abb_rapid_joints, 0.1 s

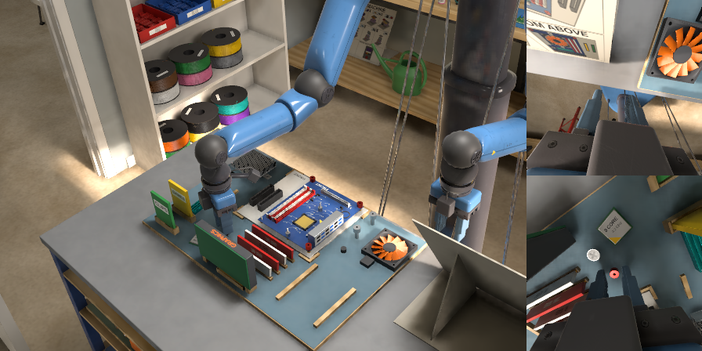R joints 3 24 70 0 -94 17, 581 -243 43, 0 0 -100, -34 -94 0, 25. L joints -6 -22 130 0 -108 7, 290 193 85, 0 0 -100, 1 -100 0, 38. Torso joints 790. Base. Camera 1231 686 1088, -51 -59 -63, -71 70 -9
T_ROB_R: MoveAbsJ [3.1,24.2,70.4,-0.1,-94.5,16.6], vmax, fine, tool0;
T_ROB_R: g_MoveTo 25.2;
T_ROB_L: MoveAbsJ [-5.7,-22.0,130.2,0.3,-108.4,6.6], vmax, fine, tool0;
T_ROB_L: g_MoveTo 37.7;
Set_torso [790.0];
Set_base [0.0,0.0,0.0];

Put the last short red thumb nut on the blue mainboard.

T_ROB_R: MoveAbsJ [2.9,24.4,67.5,-0.3,-91.7,16.7], vmax, fine, tool0;
Set_base [0.2,-0.2,0.0];
